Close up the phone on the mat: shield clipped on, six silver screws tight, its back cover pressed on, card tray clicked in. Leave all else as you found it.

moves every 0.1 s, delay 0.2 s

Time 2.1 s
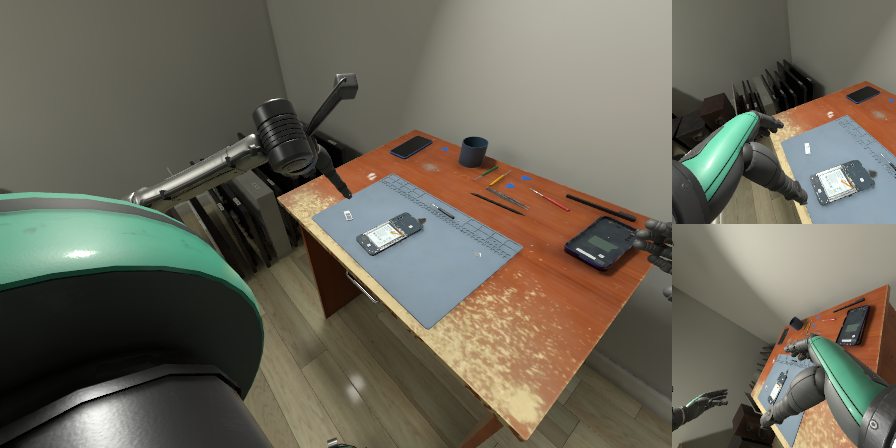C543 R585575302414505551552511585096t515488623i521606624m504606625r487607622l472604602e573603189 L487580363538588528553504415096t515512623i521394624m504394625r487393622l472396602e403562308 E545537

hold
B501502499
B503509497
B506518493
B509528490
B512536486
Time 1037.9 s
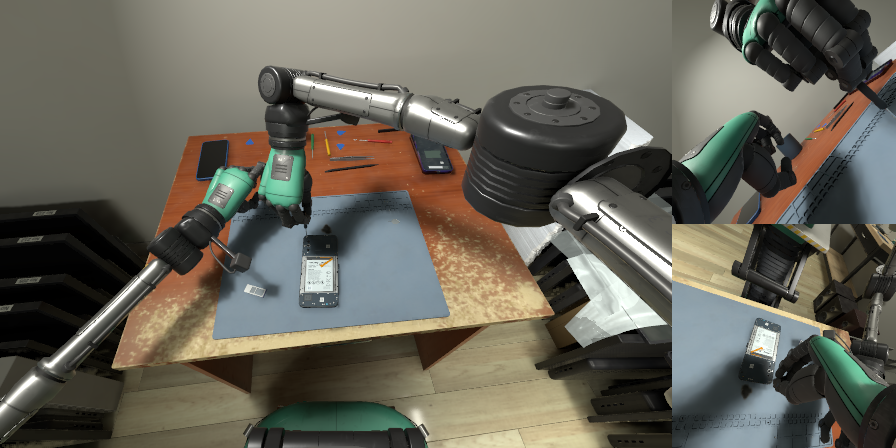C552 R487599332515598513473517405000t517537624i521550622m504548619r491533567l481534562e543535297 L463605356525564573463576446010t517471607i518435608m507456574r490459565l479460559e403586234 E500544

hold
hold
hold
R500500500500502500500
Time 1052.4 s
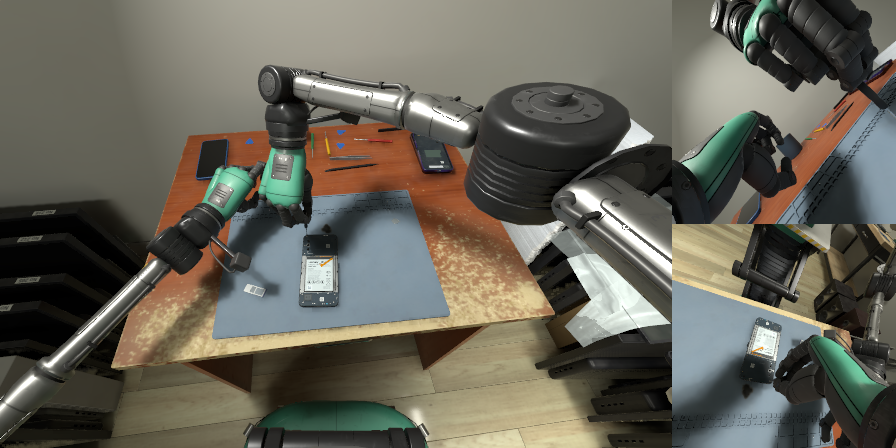C552 R488599332515598513473517405000t517538624i521550622m504548619r491533567l481534562e544535297 L463605355525564573463576446010t517471607i518435608m507456574r490459565l479460559e403586234 E500544

R500500500500504500500
R499500499500503500500
hold
hold
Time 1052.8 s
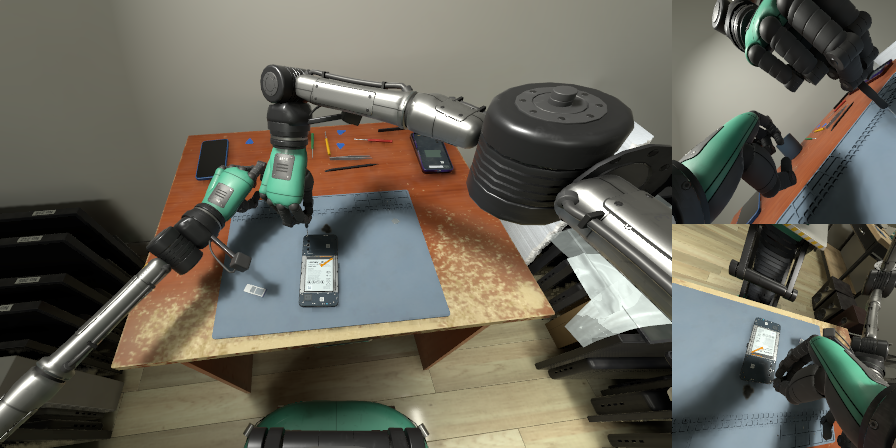C552 R488599332516598513469517406000t517538624i521550622m504548619r491533567l481534562e545535297 L463605355525564573463576446010t517471607i518435608m507456574r490459565l479460559e403586234 E500544

hold
R500500500500502500500
R500500500500504500500
hold
R500499500
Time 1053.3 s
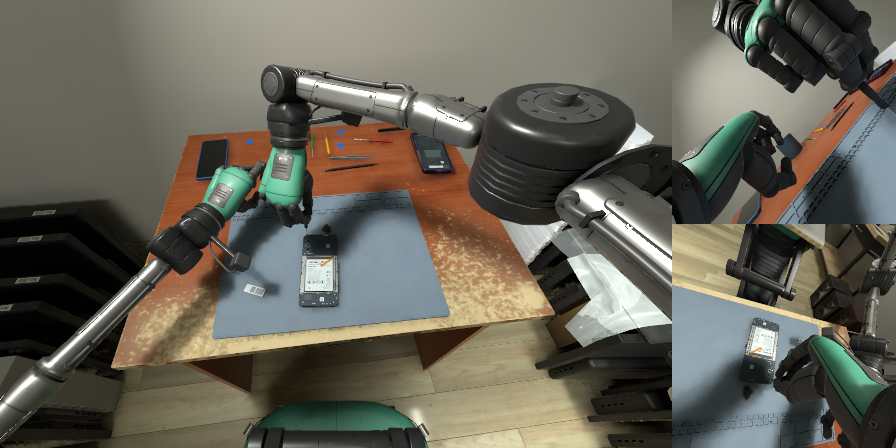C552 R488599332516598512467517407000t517538624i521550622m504548619r491533567l481534562e545535297 L463605355525564573463576446010t517471607i518435608m507456574r490459565l479460559e403586234 E500544

hold
hold
R500500500
hold
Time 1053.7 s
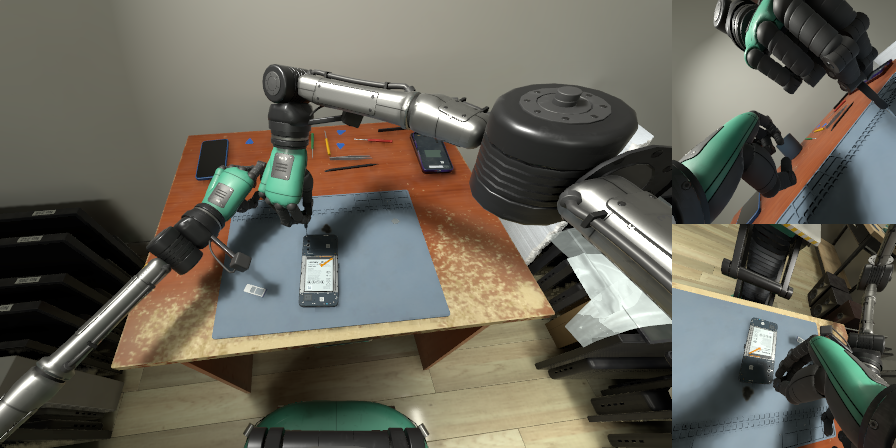C552 R487599332517598512465517408000t517538624i521550622m504548619r491533567l481534562e545535297 L463605355525564573463576446010t517471607i518435608m507456574r490459565l479460559e403586234 E500544

R500501500
hold
hold
hold
hold
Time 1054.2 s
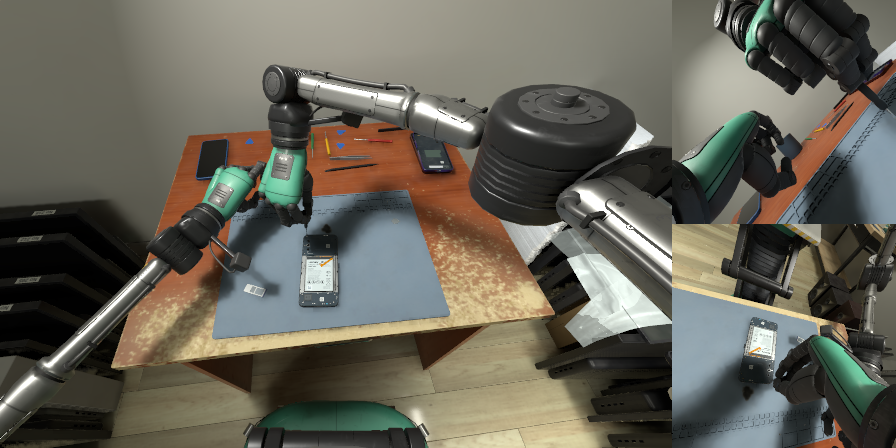C552 R487599332517598512465517408000t517538624i521550622m504548619r491533567l481534562e545535297 L463605355525564573463576446010t517471607i518435608m507456574r490459565l479460559e403586234 E500544

hold
R500499500
R500499500500501500500
R500499500500502500500
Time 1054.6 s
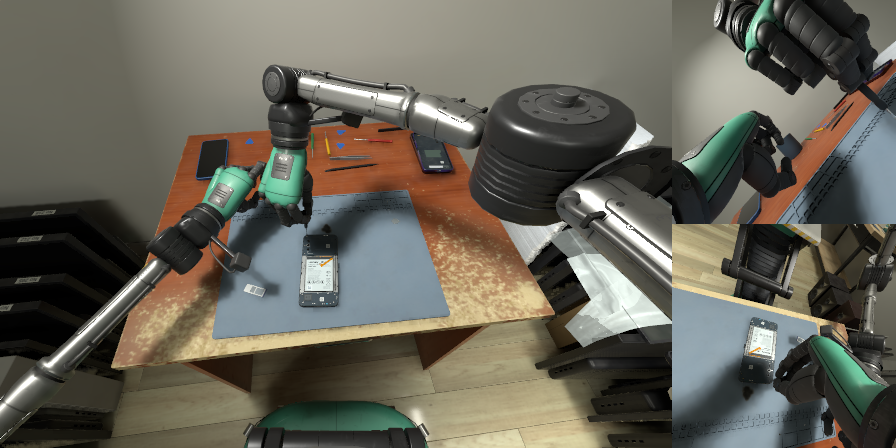C552 R487599332517598512466517408000t517538624i521550622m504548619r491533567l481534562e545535297 L463605355525564573463576446010t517471607i518435608m507456574r490459565l479460559e403586234 E500544

R501500499500504500500
R500500499500504500500
R500500500500503500500
hold
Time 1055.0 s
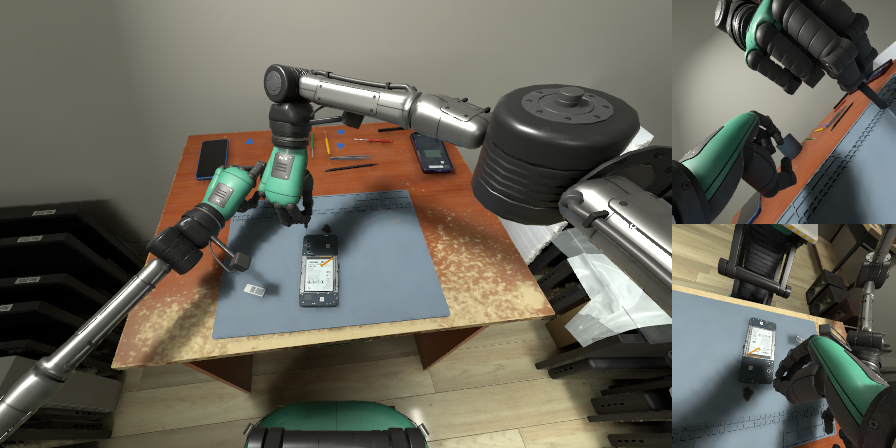C553 R488599332517598511461517409000t517538624i521550622m504548619r491533567l481534562e547535297 L463605355525564573463576446010t517471607i518435608m507456574r490459565l479460559e403586233 E500544

hold
hold
R500500500500502500500
R499499500500504500500
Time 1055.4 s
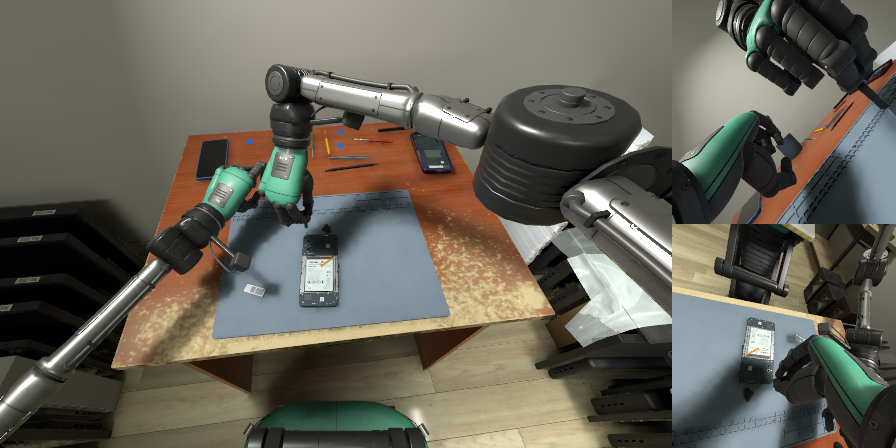C552 R487599332517598511461517410000t517538624i521550622m504548619r491533567l481534562e546535297 L463605355525564573463576446010t517471607i518435608m507456574r490459565l479460559e403586234 E500544

hold
hold
hold
R500500500500502500500
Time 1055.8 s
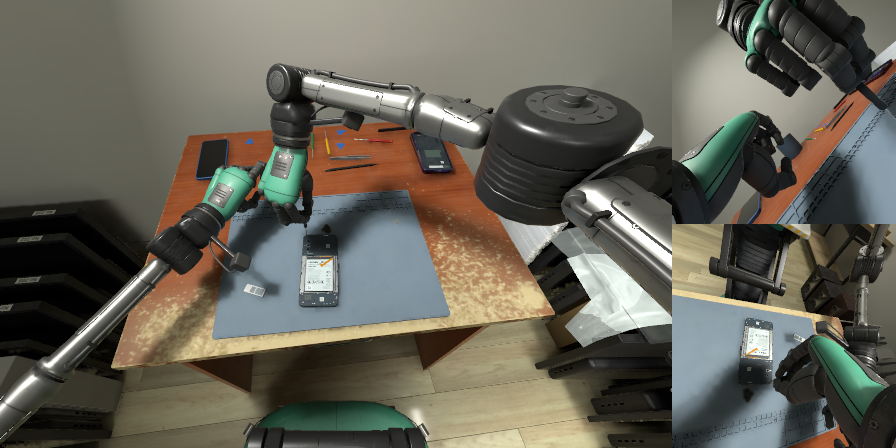C552 R487599332518598511457517411000t517538624i521550622m504548619r491533567l481534562e547536297 L463605355525564573463576446010t517471607i518435608m507456574r490459565l479460559e403586234 E500544

R500500499500504500500
hold
hold
hold
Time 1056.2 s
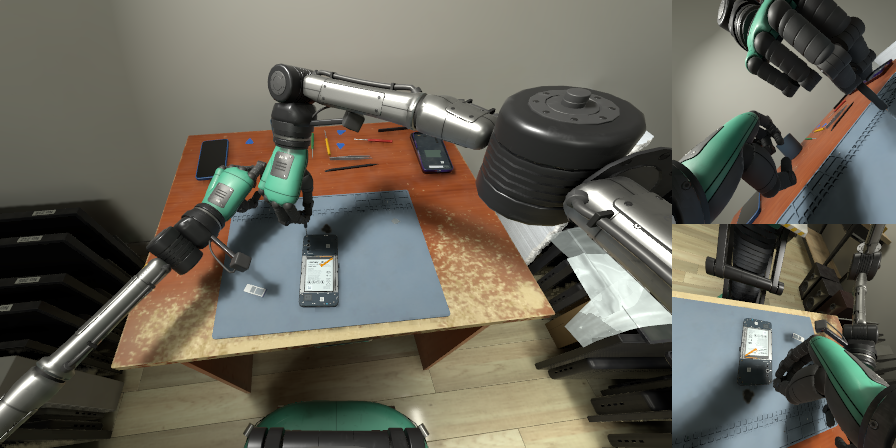C552 R487599332518598510454517413000t517538624i521550622m504548619r491533567l481534562e548536297 L463605355525564573463576446010t517471607i518435608m507456574r490459565l479460559e403586234 E500544

hold
R501500500500502500500
R501500500500504500500
hold
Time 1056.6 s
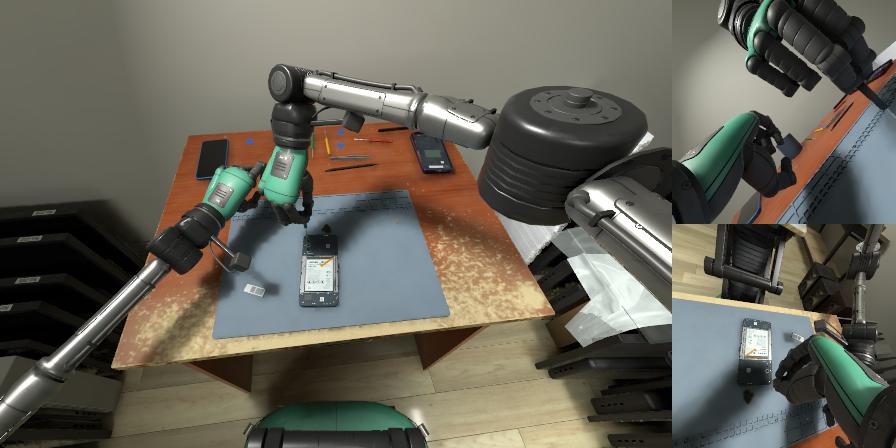C552 R487599332518598510454517413000t517538624i521550622m504548619r491533567l481534562e548536297 L463605355525564573463576446010t517471607i518435608m507456574r490459565l479460559e403586234 E500544

R500499500
hold
hold
R500500500
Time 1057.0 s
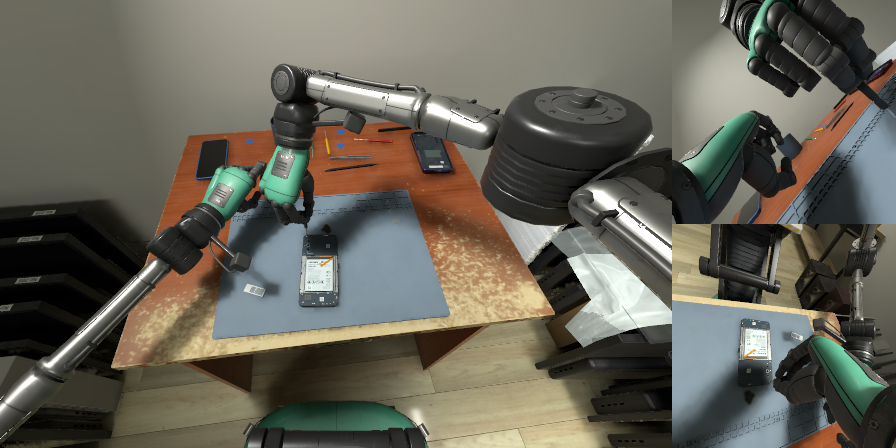C552 R487599332518598509451517414000t517538624i521550622m504548619r491533567l481534562e549536298 L463605355525564573463576446010t517471607i518435608m507456574r490459565l479460559e403586234 E500544

hold
R500500500500502500500
R500500500500504500500
hold
hold
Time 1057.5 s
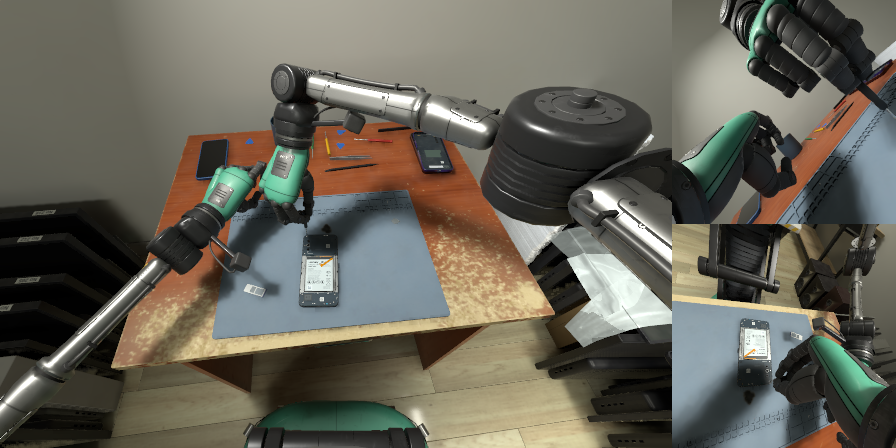C552 R487599332519598509449517416000t517538624i521550622m504548619r491533567l481534562e549536298 L463605355525564573463576446010t517471607i518435608m507456574r490459565l479460559e403586234 E500544

hold
hold
hold
hold
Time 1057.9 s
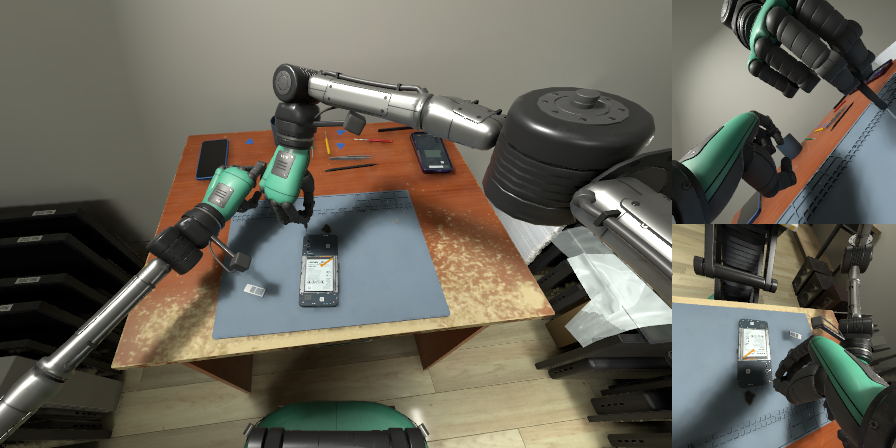C552 R487599332519598509448517416000t517538624i521550622m504548619r491533567l481534562e549536298 L463605355525564573463576446010t517471607i518435608m507456574r490459565l479460559e403586234 E500544

hold
hold
R500499499500502500500
R500499499500504500500
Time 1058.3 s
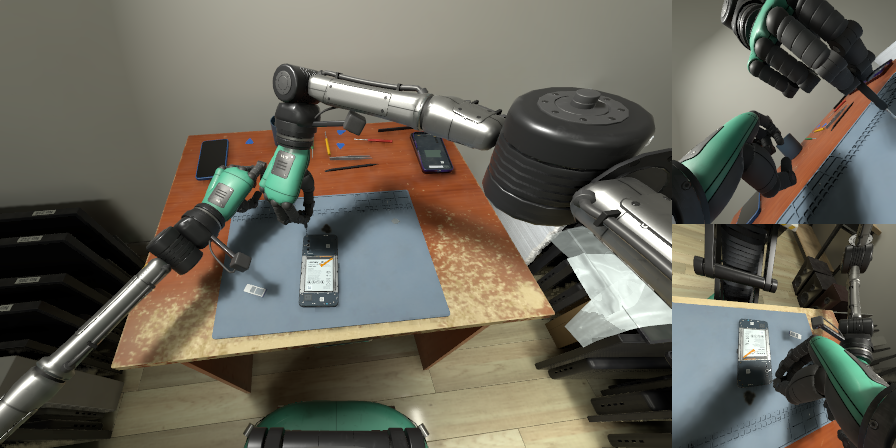C552 R487599332519598509448517416000t517538624i521550622m504548619r491533567l481534562e549536298 L463605355525564573463576446010t517471607i518435608m507456574r490459565l479460559e403586234 E500544

hold
R500500500
hold
hold
